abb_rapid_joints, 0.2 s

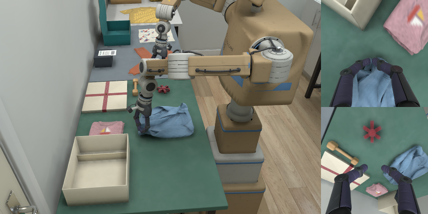R joints 105 40 -116 113 -60 -1 26, 397 -236 955, 15 15 -98, -71 71 0, 32, tips 0 -25 146, 0 24 146. L joints 88 -6 -119 59 -63 0 -71, 479 100 860, 19 7 -98, 64 -77 7, 1, tips 0 2 145, 0 -16 145. Torso joints 556. Base. Camera 393 1047 1694, -1 -80 -60, -100 2 -1
T_ROB_R: MoveAbsJ [105.5,40.1,-115.8,113.2,-59.7,-1.3,26.5], vmax, fine, tool0;
T_ROB_R: g_MoveTo 32.2;
T_ROB_R: Set_thumb [0.0,-24.5,145.8];
T_ROB_R: Set_index [0.0,24.3,146.2];
T_ROB_L: MoveAbsJ [88.0,-5.6,-119.2,59.5,-63.1,0.0,-71.4], vmax, fine, tool0;
T_ROB_L: g_MoveTo 1.2;
T_ROB_L: Set_thumb [0.0,1.7,144.9];
T_ROB_L: Set_index [0.0,-16.1,145.1];
Set_torso [555.6];
Set_base [0.0,0.0,0.0];

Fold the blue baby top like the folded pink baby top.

T_ROB_R: MoveAbsJ [106.1,41.5,-115.9,113.4,-60.0,-0.7,25.4], vmax, fine, tool0;
T_ROB_R: g_MoveTo 32.3;
T_ROB_R: Set_thumb [0.0,-24.6,145.8];
T_ROB_R: Set_index [0.0,24.2,146.2];
T_ROB_L: MoveAbsJ [91.0,-3.0,-117.2,67.6,-63.8,-2.7,-69.9], vmax, fine, tool0;
T_ROB_L: g_MoveTo 0.0;
T_ROB_L: Set_thumb [0.0,-2.8,142.6];
T_ROB_L: Set_index [0.0,-9.0,142.8];
